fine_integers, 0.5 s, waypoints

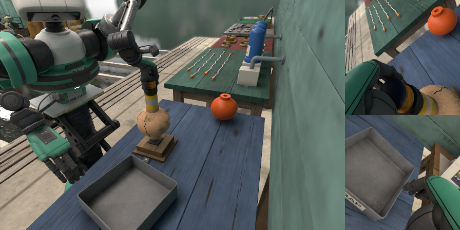R 371 -286 906, -7 0 -100, 100 0 -7, 96, tips 15 -12 123, 21 106 124, 4 106 125, -13 107 122, -28 104 102. L 427 80 1028, 0 1 -100, 8 -100 -1, 44, tips 15 -18 125, 21 -77 126, 4 -76 126, -12 -70 122, -28 -72 109. Base. Camera 868 -473 1335, -45 72 -53, 86 51 -3
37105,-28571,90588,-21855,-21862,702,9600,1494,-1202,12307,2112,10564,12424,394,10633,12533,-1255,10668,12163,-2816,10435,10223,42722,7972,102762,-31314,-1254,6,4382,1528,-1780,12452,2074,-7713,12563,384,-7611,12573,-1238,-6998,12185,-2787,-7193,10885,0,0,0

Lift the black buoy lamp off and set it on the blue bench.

37139,-28551,90583,-21849,-21858,703,9600,1492,-1200,12307,2112,10562,12425,393,10631,12533,-1256,10666,12164,-2816,10434,10224,42754,8069,103253,-30240,-8122,30,2886,1719,-3031,12252,2069,-6885,12465,439,-7175,12507,-1239,-6992,12188,-2780,-7178,10884,8,-9,0
